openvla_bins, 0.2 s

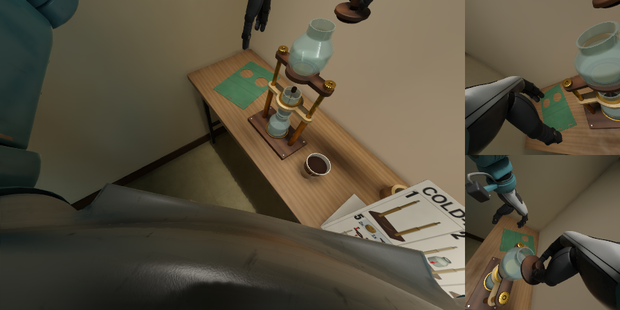R 227 -281 272, -1 45 89, -21 -87 44, 7, tips 15 32 124, 15 63 125, 6 45 62. L 56 -319 408, -1 43 90, -48 79 -38, 78, tips 15 0 125, 21 -93 126, 4 -93 125. Base. Camera 1350, 0 -44 -90

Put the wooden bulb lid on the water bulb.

115 119 138 129 132 137 0 128 128 128 128 128 128 128 128 128 128 128 128 128 128 128 209 128 128 128 128 128 128 128 128 128 128 128 128
